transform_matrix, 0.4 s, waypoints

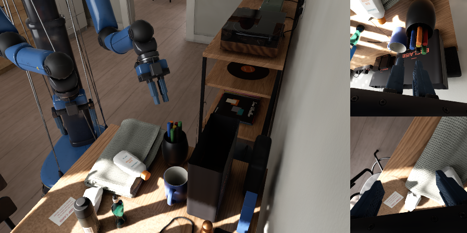R 572 47 186, 0 0 -100, 0 100 0, 94. L 640 319 260, 58 5 -81, -9 100 0, 20. Camera 1312 104 762, -72 28 -63, 37 93 -1
right matrix: -1.000 -0.001 -0.001 0.572 -0.001 1.000 0.000 0.047 0.001 0.000 -1.000 0.186; gripper: 0.094
left matrix: -0.808 -0.086 0.583 0.640 -0.070 0.996 0.049 0.319 -0.585 -0.002 -0.811 0.260; gripper: 0.020

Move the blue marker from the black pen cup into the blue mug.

right matrix: -1.000 -0.001 0.000 0.571 -0.001 1.000 0.000 0.047 0.000 0.000 -1.000 0.156
left matrix: -0.808 -0.086 0.583 0.640 -0.071 0.996 0.049 0.319 -0.586 -0.002 -0.811 0.261
